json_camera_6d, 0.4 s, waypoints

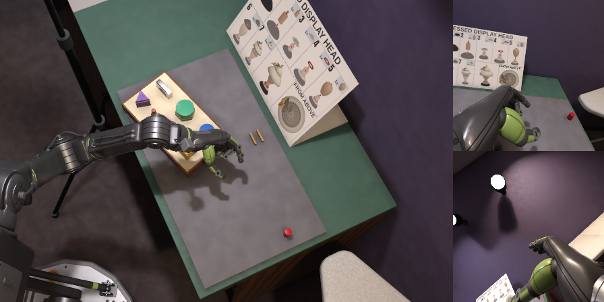R -149 425 984, 30 -87 39, 93 18 -33, 96, tips 15 -12 123, 21 106 124, 4 106 125, -13 107 122, -28 104 102. L 11 38 1422, 46 74 49, -73 63 -26, 29, tips 15 -16 125, 15 -78 126, 6 -43 74, -10 -40 66, -21 -39 60. Base. Camera 1486, 3 -36 -93
{"right": {"position": [-0.149, 0.425, 0.984], "rotation": [-0.220, -0.458, -0.861, 0.927, 0.177, -0.331], "gripper": 0.096, "thumb": [0.015, -0.012, 0.123], "index": [0.021, 0.106, 0.124], "middle": [0.004, 0.106, 0.125], "ring": [-0.013, 0.107, 0.122], "little": [-0.028, 0.104, 0.102]}, "left": {"position": [0.011, 0.038, 1.422], "rotation": [0.502, 0.241, -0.830, -0.732, 0.630, -0.260], "gripper": 0.029, "thumb": [0.015, -0.016, 0.125], "index": [0.015, -0.078, 0.126], "middle": [0.006, -0.043, 0.074], "ring": [-0.010, -0.040, 0.066], "little": [-0.021, -0.039, 0.060]}, "base": [0.000, 0.000, 0.000]}

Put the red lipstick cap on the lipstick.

{"right": {"position": [-0.149, 0.426, 0.984], "rotation": [-0.221, -0.457, -0.861, 0.927, 0.177, -0.332], "gripper": 0.096, "thumb": [0.015, -0.012, 0.123], "index": [0.021, 0.106, 0.124], "middle": [0.004, 0.106, 0.125], "ring": [-0.013, 0.107, 0.122], "little": [-0.028, 0.104, 0.102]}, "left": {"position": [0.126, 0.148, 1.426], "rotation": [0.497, 0.310, -0.810, -0.770, 0.588, -0.248], "gripper": 0.030, "thumb": [0.015, -0.016, 0.125], "index": [0.015, -0.078, 0.126], "middle": [0.006, -0.043, 0.074], "ring": [-0.010, -0.040, 0.065], "little": [-0.021, -0.039, 0.060]}, "base": [0.000, 0.000, 0.000]}
